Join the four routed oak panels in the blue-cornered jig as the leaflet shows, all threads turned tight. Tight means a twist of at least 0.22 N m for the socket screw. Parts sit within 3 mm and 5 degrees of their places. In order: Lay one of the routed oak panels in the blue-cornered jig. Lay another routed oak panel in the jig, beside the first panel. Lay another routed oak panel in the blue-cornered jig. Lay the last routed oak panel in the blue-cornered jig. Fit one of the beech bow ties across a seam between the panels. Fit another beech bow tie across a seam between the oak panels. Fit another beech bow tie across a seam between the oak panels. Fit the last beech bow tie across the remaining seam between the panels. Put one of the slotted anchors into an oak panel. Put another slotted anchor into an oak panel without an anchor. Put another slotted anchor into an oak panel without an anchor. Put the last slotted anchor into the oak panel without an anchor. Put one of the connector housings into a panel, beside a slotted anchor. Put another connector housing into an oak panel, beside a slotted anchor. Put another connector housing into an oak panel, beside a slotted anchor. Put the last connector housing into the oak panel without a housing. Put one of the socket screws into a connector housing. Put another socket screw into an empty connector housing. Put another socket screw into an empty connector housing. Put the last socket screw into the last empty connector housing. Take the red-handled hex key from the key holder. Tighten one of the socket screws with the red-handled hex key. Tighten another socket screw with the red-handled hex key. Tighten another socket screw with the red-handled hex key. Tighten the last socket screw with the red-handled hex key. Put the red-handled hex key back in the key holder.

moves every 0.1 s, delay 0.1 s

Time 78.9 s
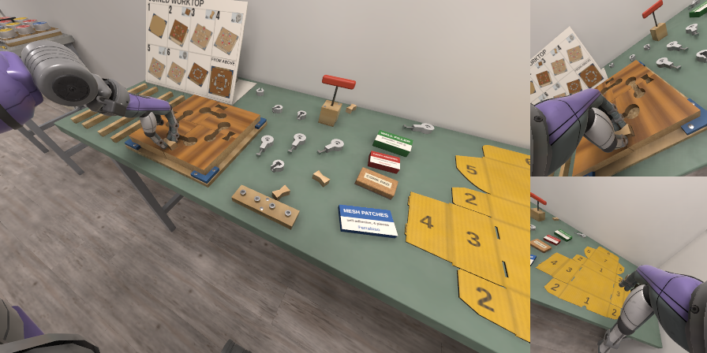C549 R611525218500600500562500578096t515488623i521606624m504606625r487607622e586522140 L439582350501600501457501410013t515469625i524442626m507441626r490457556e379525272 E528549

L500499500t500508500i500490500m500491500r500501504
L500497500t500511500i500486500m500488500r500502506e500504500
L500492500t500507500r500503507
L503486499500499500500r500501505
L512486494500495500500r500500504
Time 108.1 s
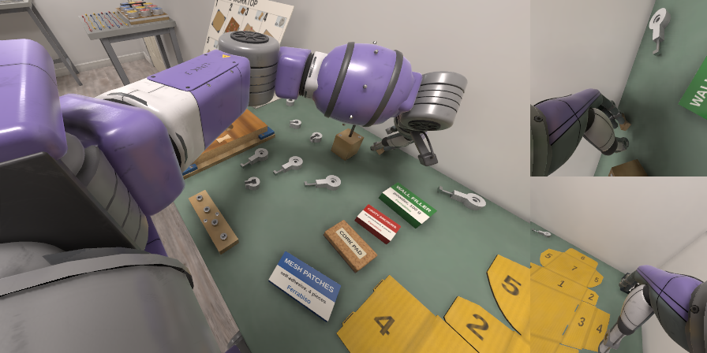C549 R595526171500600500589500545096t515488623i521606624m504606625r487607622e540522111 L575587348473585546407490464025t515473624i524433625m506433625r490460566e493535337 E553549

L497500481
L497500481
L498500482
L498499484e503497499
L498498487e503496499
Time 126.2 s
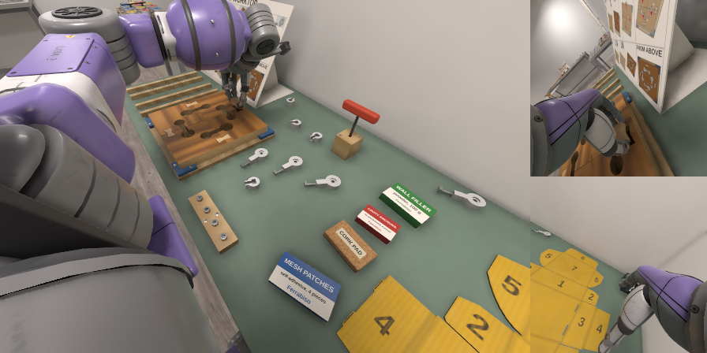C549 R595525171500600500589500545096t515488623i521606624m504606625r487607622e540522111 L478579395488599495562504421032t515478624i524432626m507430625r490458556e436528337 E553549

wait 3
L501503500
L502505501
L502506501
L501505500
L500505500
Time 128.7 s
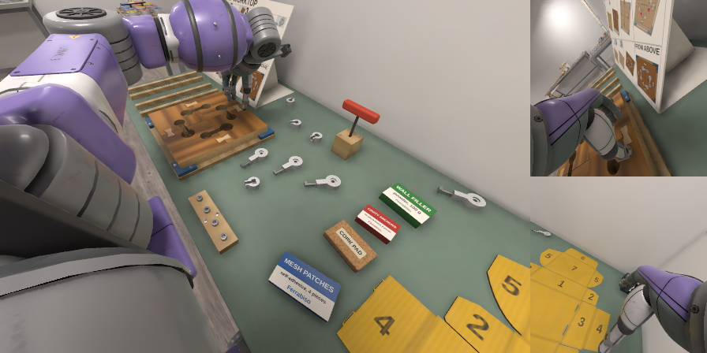C549 R595525171500600500589500545096t515488623i521606624m504606625r487607622e540522111 L479580395488599495562504422051t515486624i524420625m506420625r490459561e436528338 E553549

L525489488501511499500r500500503e503496502
L537495482501516498500i500501500e507498503
L547499478500520497500e510497504
L553502475500523496500e514497505
L554503475500523496500e516497505
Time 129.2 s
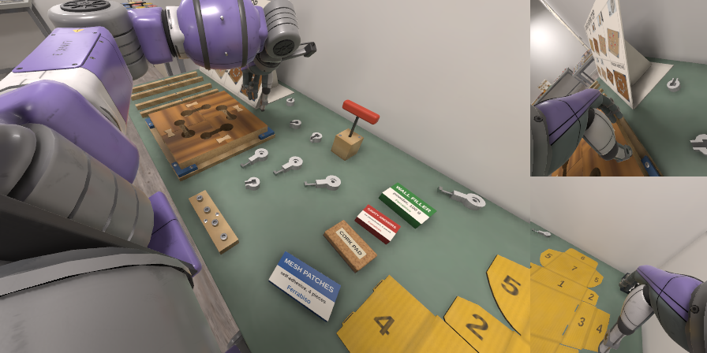C549 R595526172500600500589500545096t515488623i521606624m504606625r487607622e540522111 L497576387491600499539503408052t515487624i524420625m506420625r490460566e439526339 E553549

L554502474500523496500e519497505
L553502475499523496500e520496505
L553502475499523497500e522496505
L550503477499522497500e523498504
L539510482499517497500e518501503
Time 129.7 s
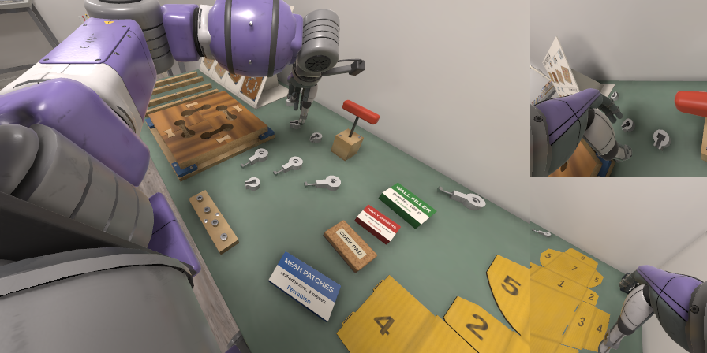C549 R595526171500600500589500545096t515488623i521606624m504606625r487607622e540522111 L527578373497600501496501400052t515487624i524420625m506420625r490460566e450524341 E553549

L529516486499513497500
L516518492499507498500
L506516498
L501510500500501500500
hold
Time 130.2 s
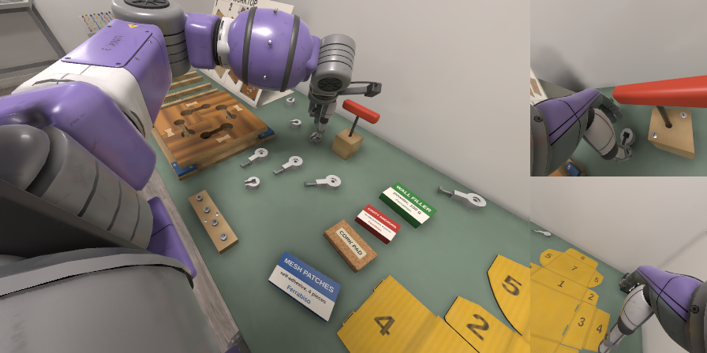C549 R595525171500600500589500545096t515488623i521606624m504606625r487607622e540522111 L538585367500600500480500402052t515487624i524420625m506420625r490460566e457526343 E553549

hold
hold
hold
L499506501500499500500t500495500i500505500m500505500
L499511501
L500514500t500495500i500505500m500505500
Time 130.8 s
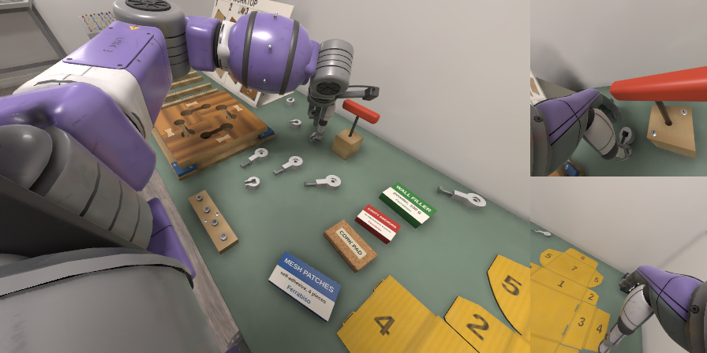C549 R595525171500600500589500545096t515488623i521606624m504606625r487607622e540522111 L537587368500600500480500402047t515485625i524422625m506423625r490460566e457527343 E553549

L500513500t500496500i500505500m500505500
L499508500t500496500i500505500m500505500
L500502500500499499500t500496500i500505500m500505500
Lt500496500i500505500m500505500
Lt500495500i500505500m500505500
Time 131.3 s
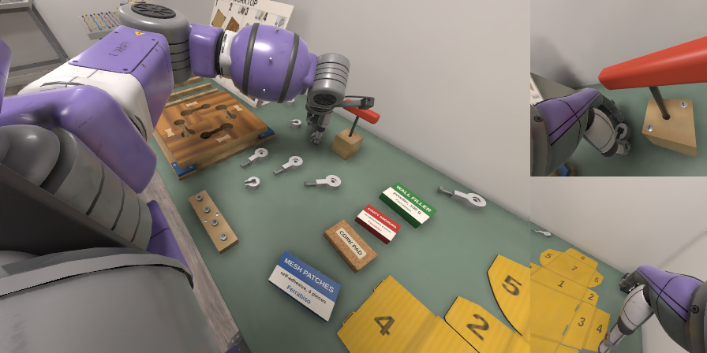C549 R595525171500600500589500545096t515488623i521606624m504606625r487607622e540522111 L538591368500600500481500402033t515479625i524430625m506430625r490460566e458528343 E553549

Lt500495500i500505500m500505500
Lt500495500i500505500m500505500
Lt500498500i500505500m500505500
Lt500497499i499501499m500501499
Lt500492498i499502499m500502499r500500499
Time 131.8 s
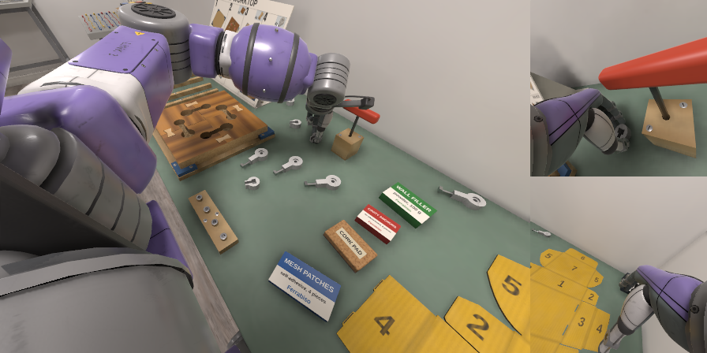C549 R595525171500600500589500545096t515488623i521606624m504606625r487607622e540522111 L538591368500600500481500402024t515475625i524436626m506436626r490460566e458528343 E553549

Lt501487497i499503499m500503498r500500497
Lt501487497i499505499m500505498
Li499506498m500506498r500500497
L500499500i499507498r500500497
L500493500
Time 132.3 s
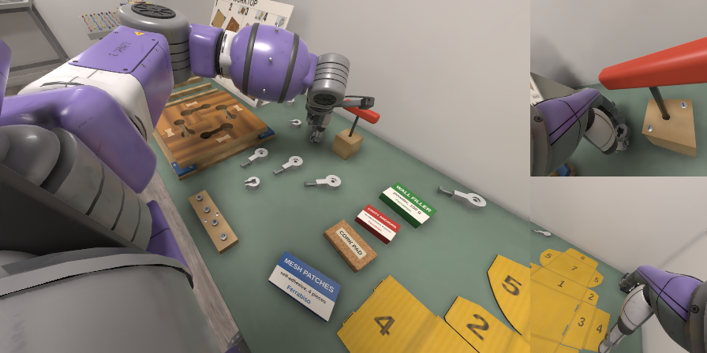C549 R595525171500600500589500545096t515488623i521606624m504606625r487607622e540522111 L538591368500600500481500402022t516473624i524435625m507436625r490460562e458528343 E553549

L500484501r500500497
L497473501
L491466503i499506499r500499497e489486499
L475472509
L458482515
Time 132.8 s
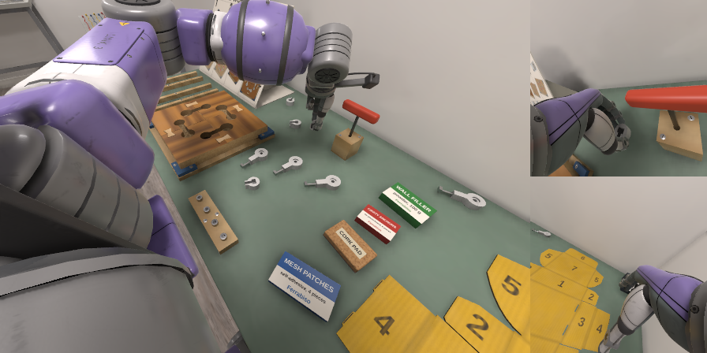C549 R595526171500600500589500545096t515488623i521606624m504606625r487607622e540522111 L535579369501600500480501402022t516473624i524435625m507436625r490459558e455525342 E553549

L446492518499499500500r500499499
L443496520500498500500
L443498521
L443499520500499501500t500489497r500499499
L442499520
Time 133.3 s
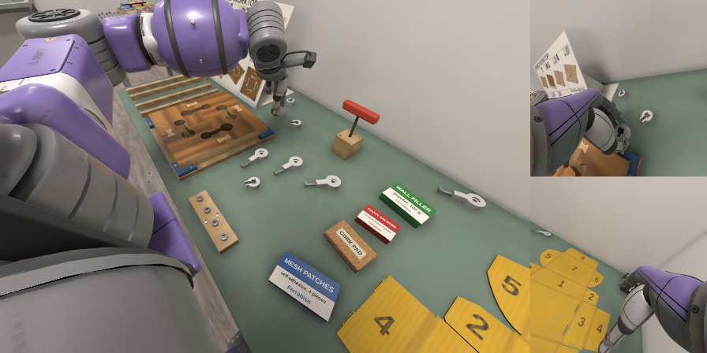C549 R595526171500600500589500545096t515488623i521606624m504606625r487607622e540522111 L506576379501600500482500402022t516473624i524435626m507436625r490458557e430528335 E553549

L443499520500498500500
L444498520e470512475
L442498520500498501500e473512476
L442499520e477512477
L444499520500499500500
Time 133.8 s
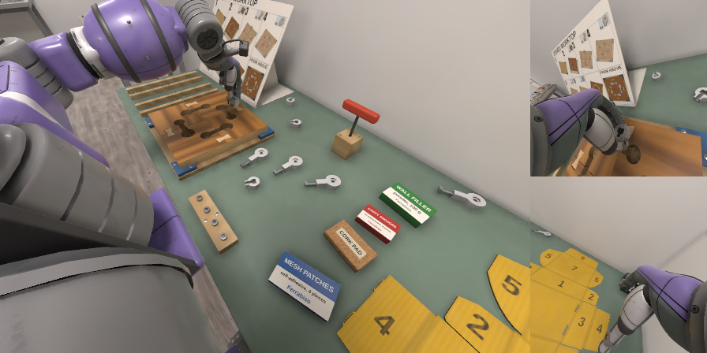C549 R595525171500600500589500545096t515488623i521606624m504606625r487607622e540523111 L474575390500600500485500401022t515473624i524436626m507436625r490457556e411534322 E553549

L451502517500499500500
L459505514
L474510509
L490513504
L498509501
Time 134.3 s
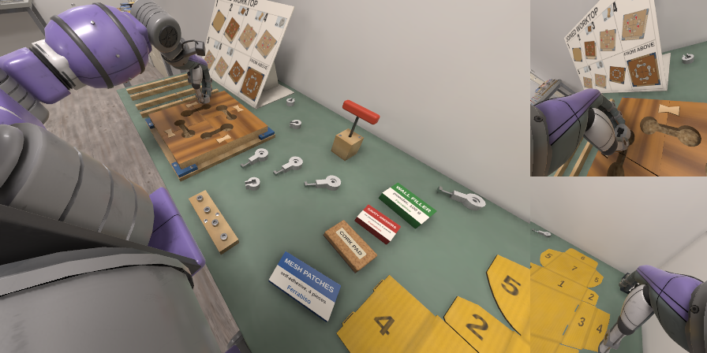C549 R595526171500600500589500545096t515488623i521606624m504606625r487607622e540522111 L453578398500600500486500401022t515473624i524436626m507436625r490457556e404537314 E553549

L500503500501499500500
hold
L500500500
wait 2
L500502499500501500500
L501504499501502499500
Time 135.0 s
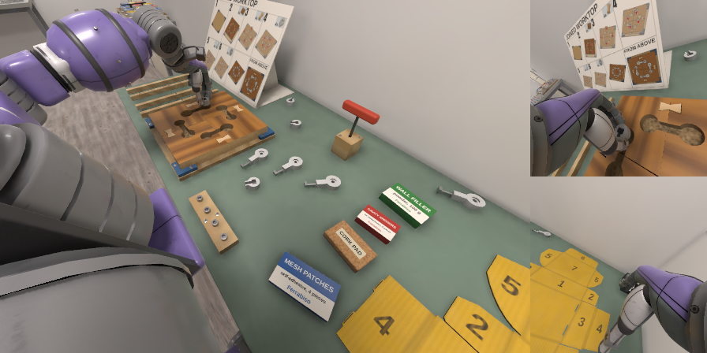C549 R595526171500600500589500545096t515488623i521606624m504606625r487607622e540522111 L453580398500600501487501401022t515473624i524436626m507436625r490457556e404537313 E553549

L501505499501502499500
L500505499
L500505500
L500504500
L500502500
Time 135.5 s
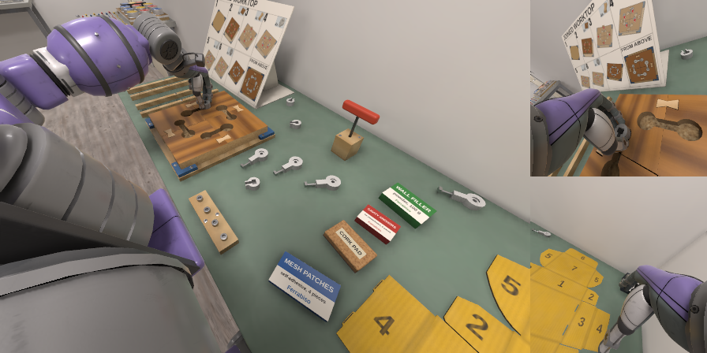C549 R595526171500600500589500545096t515488623i521606624m504606625r487607622e540522111 L453582398501600502484502401022t515473624i524436626m507436625r490457556e403538313 E553549

L500501500
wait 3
Lt501494499i500503499m500503499
L500499500t501500500i500501500m500501500
Lt500501500i500499500m500499500
Lt500501500i500498500m500498500
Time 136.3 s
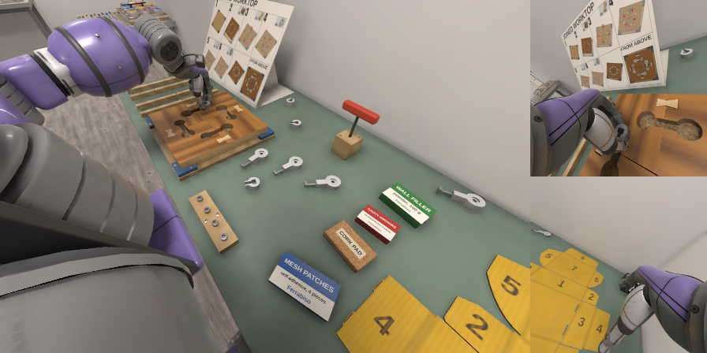C549 R595526171500600500589500545096t515488623i521606624m504606625r487607622e540522111 L453583398501600502484502401023t516474624i524435626m507436625r490457556e403538313 E553549

Lt499502500i500497500m500497500
Lt500502500i500497500m500497500
L500499500t500508500i500491500m500491500r500501504
L500497500t500512500i500487500m500487500r500502506
L500491500t500509500r500503507
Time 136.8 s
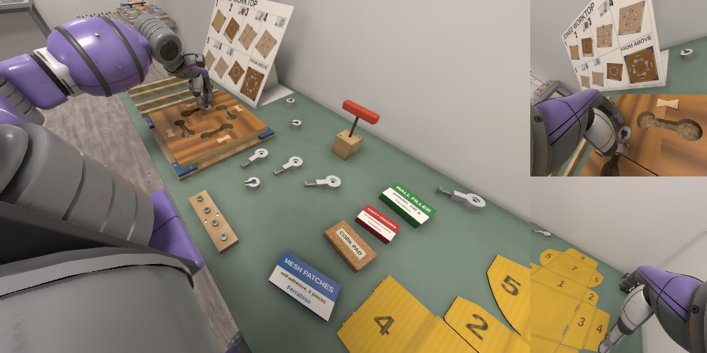C549 R595526171500600500589500545096t515488623i521606624m504606625r487607622e540522111 L453582398501600502484502401033t515478624i524430626m507430626r490458557e403538313 E553549

L501486498500502500500r500501505
L505486490500508500500r500500504e498503497
L510489482500514500500e494506491
L515494472499522500500e493507489
L519499466499528500500r500500501e492506487
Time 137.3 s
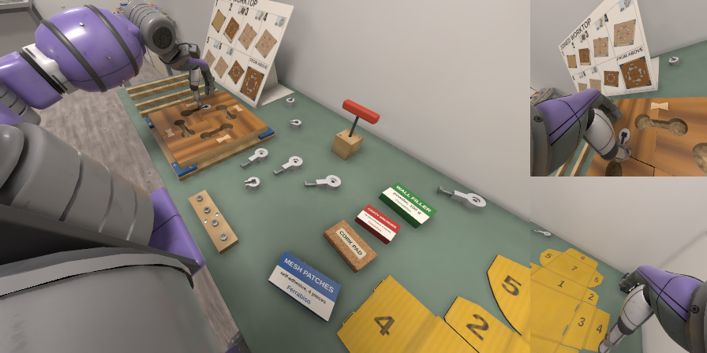C549 R595526171500600500589500545096t515488623i521606624m504606625r487607622e540522111 L455576393501600502473502404052t515487624i524419626m507420626r490460565e402538311 E553549

L522501460500532500500e492506486
L523501458500534500500e493506487
L524502457499535500500e496507491
L524502456499535500500
L523502457499534500500
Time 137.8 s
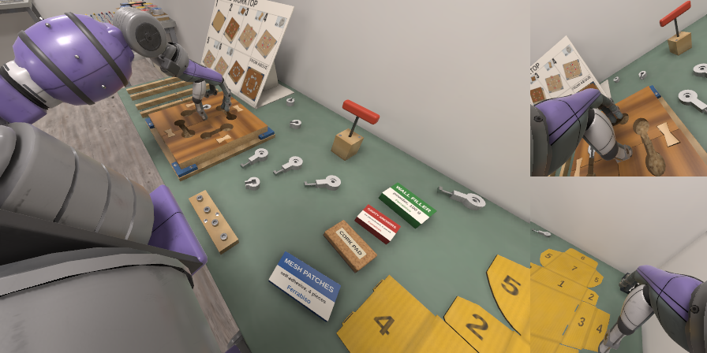C549 R595526172500600500589500545096t515488623i521606624m504606625r487607622e540522111 L467577372501600501424501435052t515487624i524419626m507420626r490460566e398542304 E553549

L524502456499535500500e502504502
L525501456499536500500e504502507
L524501458499535500500e506501510
L524502457499535500500e508500513
L524502457499535500500
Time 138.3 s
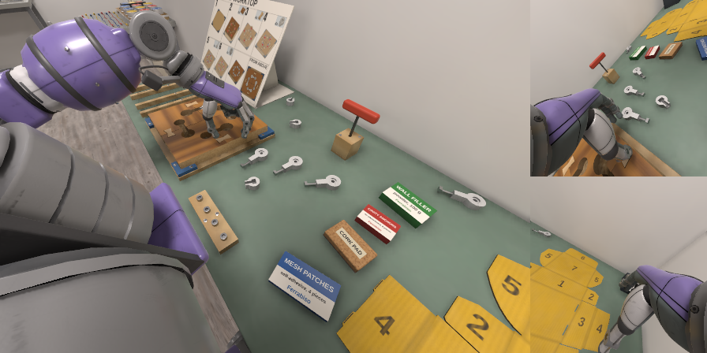C549 R595526172500600500589500545096t515488623i521606624m504606625r487607622e540522111 L480577348501600500400501495052t515487624i524419626m507420626r490460566e399543305 E553549

L523502458499533501500
L521502463500530500500
L517508469499525500500
L512515477499518500500
L506518488500509500500e505499506
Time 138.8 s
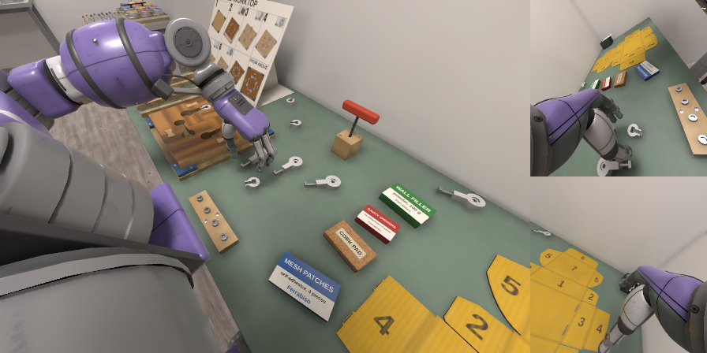C549 R595526171500600500589500545096t515488623i521606624m504606625r487607622e540522111 L491579327500600500414500551052t515487624i524419626m507420626r490460566e405539315 E553549

L502517495500504500500e502502502
L501509500e501502501
hold
L500500500
hold
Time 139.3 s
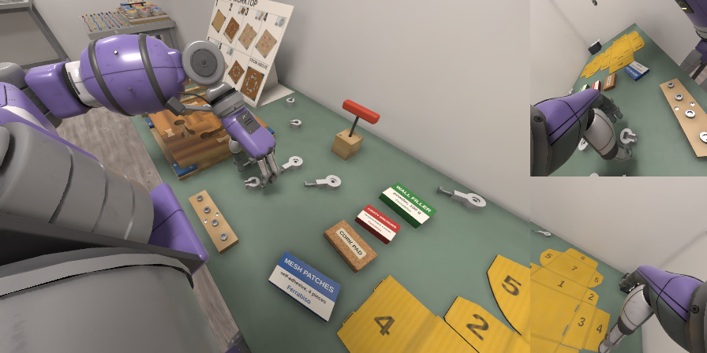C549 R595526171500600500589500545096t515488623i521606624m504606625r487607622e540522111 L493585324500600500419500559052t515487624i524419626m507420626r490460566e407539316 E553549

hold
hold
L500506501500499500500t500495500i500505500m500506500
L500513501
L500515500t500495500i500505500m500506500
L501513500t500496500i500506500m500506500
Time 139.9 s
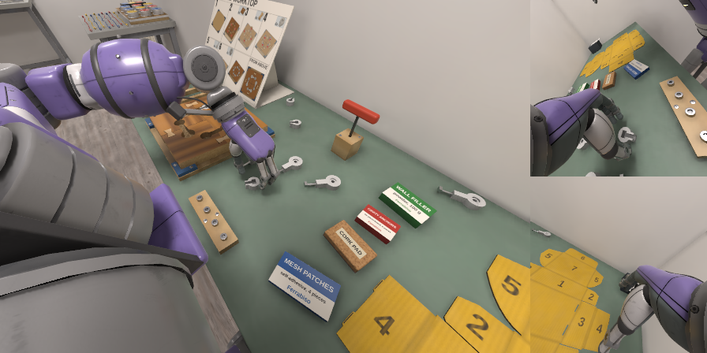C549 R595526171500600500589500545096t515488623i521606624m504606625r487607622e540522111 L493588324500600500418500558045t515484625i524423626m507424626r490460566e406539316 E553549

L500509500t500496500i500506500m500506500
Lt500496500i500506500m500506500
Lt500496500i500506500m500506500
Lt500495500i500506500m500506500
Lt499495500i500507500m500506500
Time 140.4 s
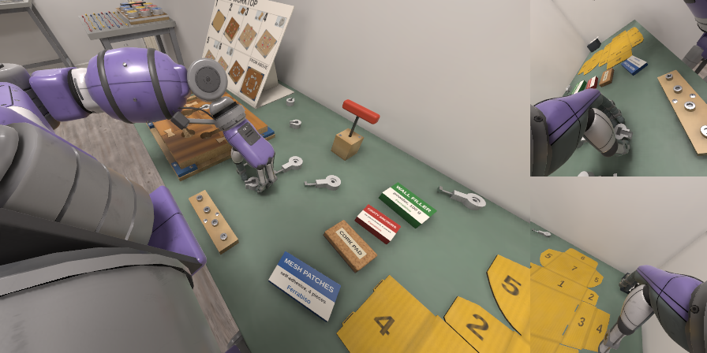C549 R595526171500600500589500545096t515488623i521606624m504606625r487607622e540522111 L493592324500600500418500558031t516478625i524432626m507433626r490460566e406539316 E553549

Lt499495500i500507500m500506500
Lt500500499i500507499m500501499
Lt500495499i499502499m500503499
Lt501489498i499502499m499504498r500500498
Lt502485497i499503499m499505498r500500497
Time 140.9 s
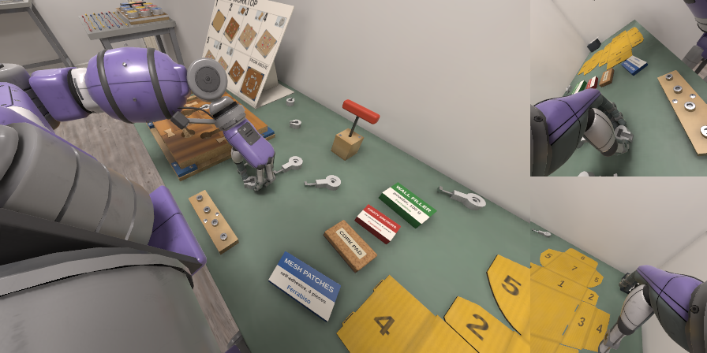C549 R595526171500600500589500545096t515488623i521606624m504606625r487607622e540522111 L493592324500600500418500558024t515477625i524439626m507437626r490460566e406539316 E553549

Lt501489498
Lr500500497
L500498500i499505498m500506498r500500497
L500492500
L500484501r500500497
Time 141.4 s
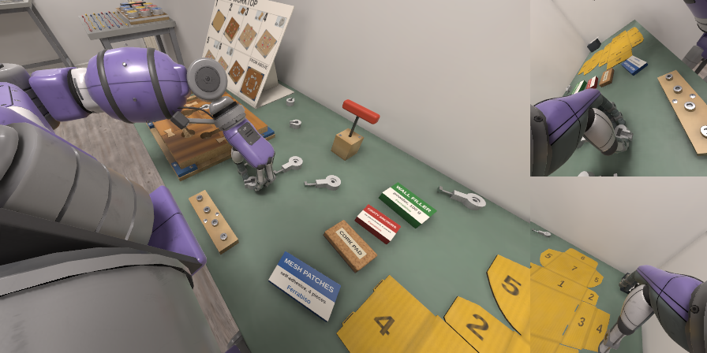C549 R595526171500600500589500545096t515488623i521606624m504606625r487607622e540522111 L493591324500600500418500558022t515475625i524438626m506437626r490460562e406539316 E553549

L499473502500498500500t501489498
L495466504500495500500r500499497e496504495
L486473513500485500500i499505499e488510484
L476484522500475500500t501487497i499506499m500507498r500499498e484513475
L470493528499469500500i499506498m500507497r500499499
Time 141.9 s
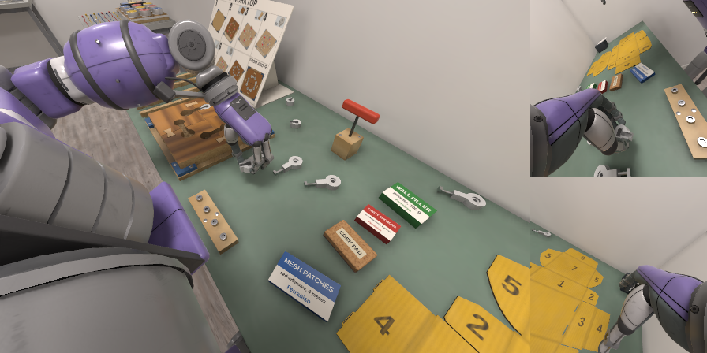C549 R595525171500600500589500545096t515488623i521606624m504606625r487607622e540522111 L491579326500600500415500553022t515475625i524438625m506437626r490459558e404540313 E553549

L467498531499466500500r500499499
L466499532500465501500r500499499e485508470
L467499531500465501500
L467499532500465500500
L467499531500465500500e492500480
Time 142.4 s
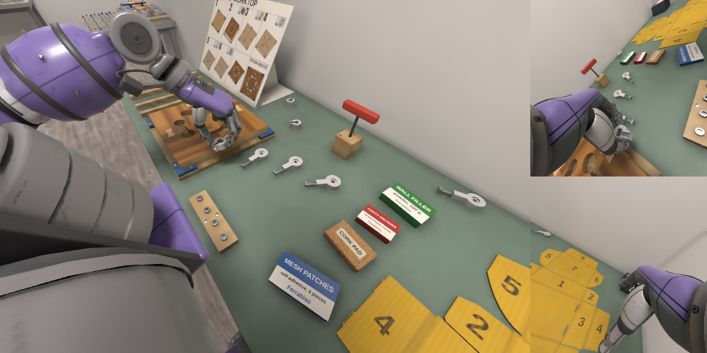C549 R595526171500600500589500545096t515488623i521606624m504606625r487607622e540522111 L473576344500600499401500487022t515475625i524438625m506437626r490457556e395545297 E553549

L467498531501465501500e494500484
L466499532501465501500e496498489
L466499532500465501500e496496492
L467499532500465500500e498495497
L469498530500466500500e500495502
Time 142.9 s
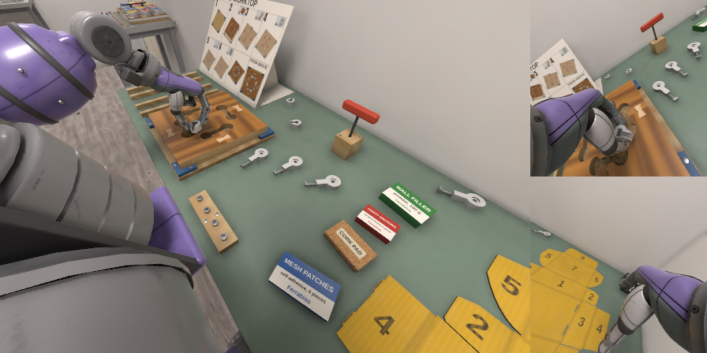C549 R595526171500600500589500545096t515488623i521606624m504606625r487607622e540522111 L454575361500600499430499429022t515475625i524438625m506437626r490457556e392544289 E553549

L470499528500468501500e501496505
L476502524501474501500
L481505519501480501500
L489510511500488501500
L496514505500494501500
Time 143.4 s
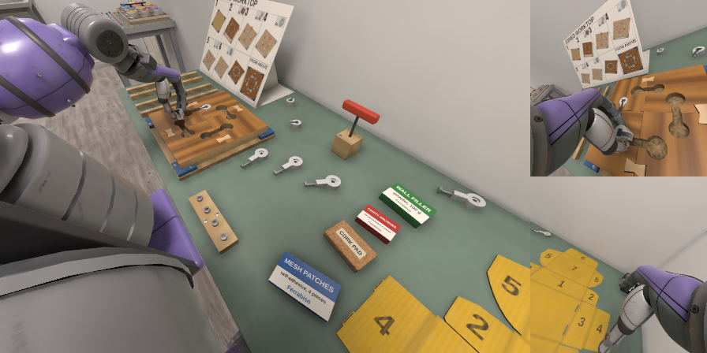C549 R595526171500600500589500545096t515488623i521606624m504606625r487607622e540522111 L440576375501600499476499403022t515475625i524438625m506437626r490457556e392542291 E553549

L500510501
hold
hold
L500500500
hold
hold
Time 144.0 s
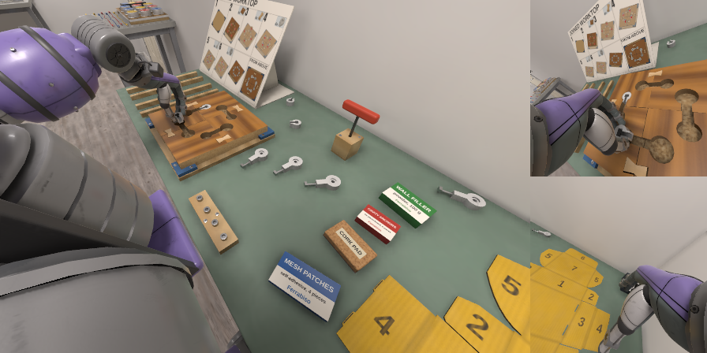C549 R595526171500600500589500545096t515488623i521606624m504606625r487607622e540522111 L438580376500600499481499402022t515475625i524438625m506437626r490457556e392542291 E553549

hold
L500502499500501500500
L500504499501502501500
L500505499501502501500
L500505500
L500505500t500487497m500506498
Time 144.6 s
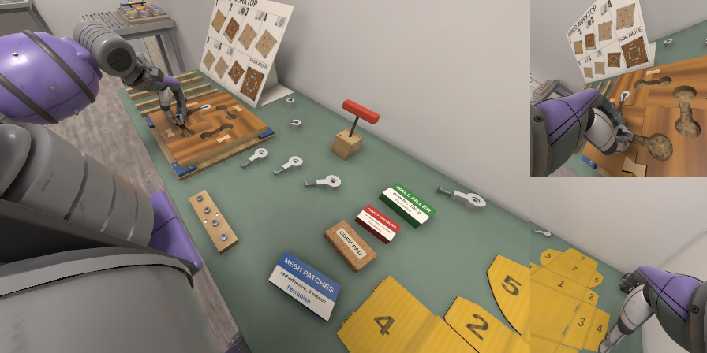C549 R595526171500600500589500545096t515488623i521606624m504606625r487607622e540522111 L438581376499600500479500402022t515475625i524438625m506437626r490457556e392542290 E553549

L500504500
hold
hold
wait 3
Lt500493499i500502500m500503499
L500499500t501500500i500501500m500501500
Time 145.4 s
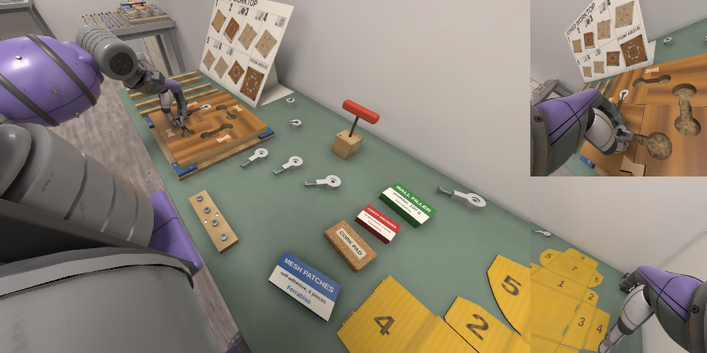C549 R595526171500600500589500545096t515488623i521606624m504606625r487607622e540522111 L438583376499600500479500402022t514475625i524438625m507437626r490457556e392542290 E553549

Lt500501500i500499500m500499500
Lt500501500i500498500m500498500
Lt500502500i500497500m500497500
Lt500503500i500497500m500497500
L500499500t500507499i500491499m500491499r500501504
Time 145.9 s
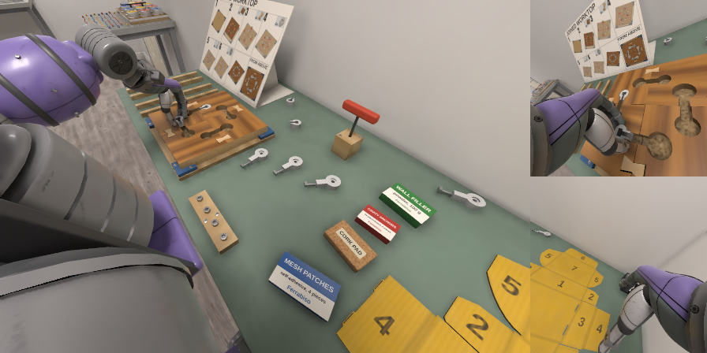C549 R595526171500600500589500545096t515488623i521606624m504606625r487607622e540522111 L438582376499600500479500402027t515477625i524436626m507435626r490457556e392542290 E553549

L500497500t500511499i500486500m500486499r500502506e501503501
L500491500t500508500i500487500r500503507e501501502
L503486501t500504500r500501505e501498504
L518486502500502500500r500500504e503496511
L536489503500504500500t501499500e508496522
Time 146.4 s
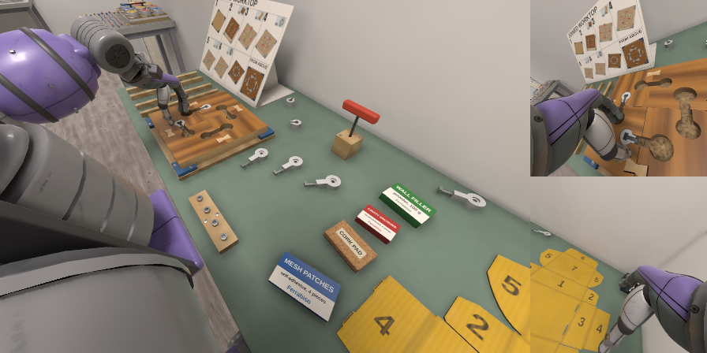C549 R595526171500600500589500545096t515488623i521606624m504606625r487607622e540522111 L439579376499600500479500402052t514488624i524421625m507420625r490460563e392542291 E553549

L551495505500506500500r500500502e514493533
L559499506500507500500e517490537
L560501506500507500500e522491539
L563501506500508499500e527490541
L563501507500508499500e530487540
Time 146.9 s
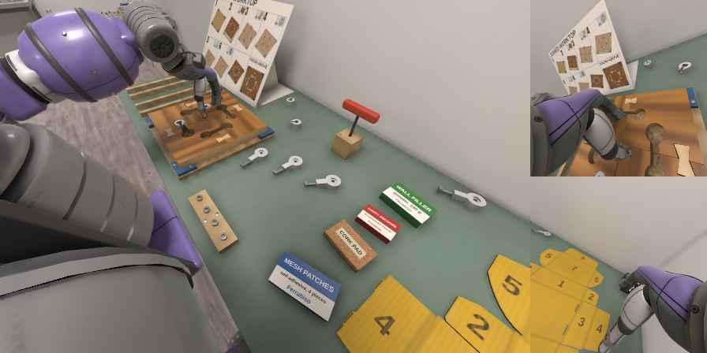C549 R595525171500600500589500545096t515488623i521606624m504606625r487607622e540522111 L465576378499600500468500405052t515487624i524420625m507420625r490460566e400538308 E553549

L562502506500507500500e534487539
L562501506500507499500
L562502506500507499500
L562502506500507499500
L560502506501507499500
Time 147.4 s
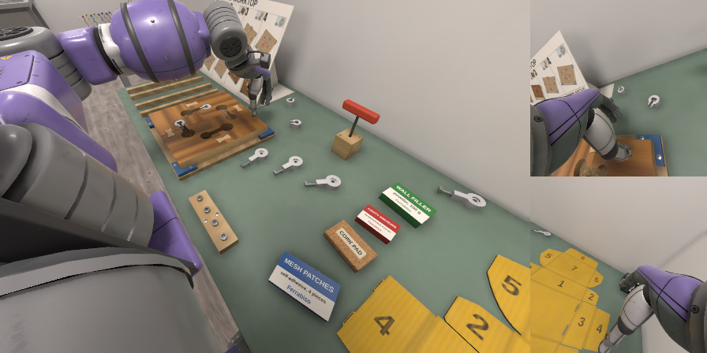C549 R595525171500600500589500545096t515488623i521606624m504606625r487607622e540522111 L500577382500600499455499411052t515487624i524420625m507420625r490460566e420531329 E553549

L553508505501506500500
L541515504500505500500
L524518503
L509516501501501499500e508498504
L501510500e501498500
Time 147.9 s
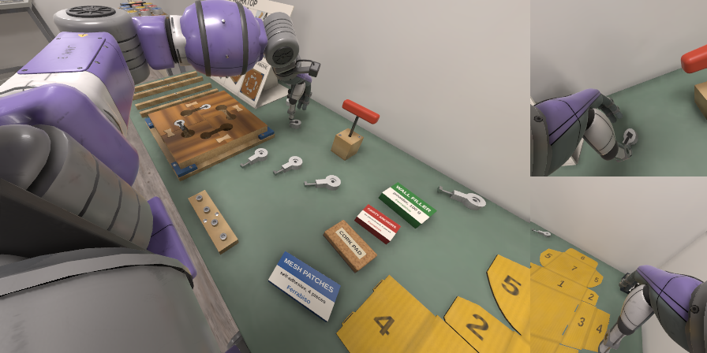C549 R595526171500600500589500545096t515488623i521606624m504606625r487607622e540522111 L524583384500600499447499415052t515487624i524420625m507420625r490460566e440528339 E553549

hold
hold
hold
hold
L499506500500499500500t500495500i500505500m500505500
L499512499
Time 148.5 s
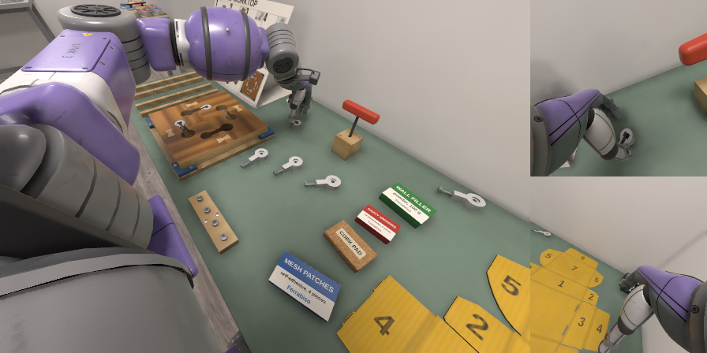C549 R595526171500600500589500545096t515488623i521606624m504606625r487607622e540522111 L525585384500600500447500415052t515487624i524420625m507420625r490460566e440528339 E553549

L499514499500499500500t500495500i500505500m500505500
L499513500t500496500i500505500m500505500
L500508500t500496500i500505500m500505500
Lt500496500i500505500m500505500
Lt500496500i500505500m500505500
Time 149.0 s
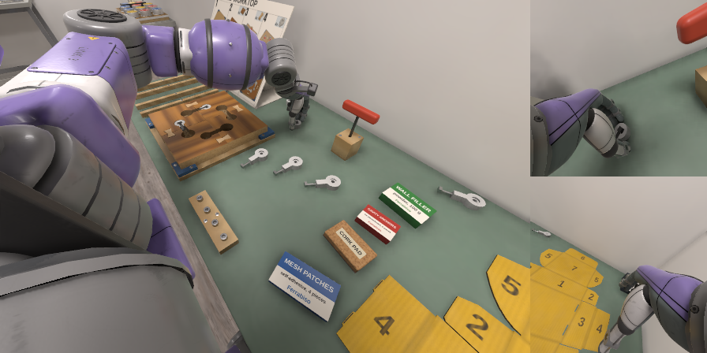C549 R595526171500600500589500545096t515488623i521606624m504606625r487607622e540522111 L524591384500600500448500415037t515480624i524428625m507428625r490460566e441529339 E553549

Lt500496500i500505500m500505500
Lt500496500i500505500m500505500
Lt499495500i500505500m500505500
Lt499495500i500505500m500505500
Lt500498500i500501500m500501500
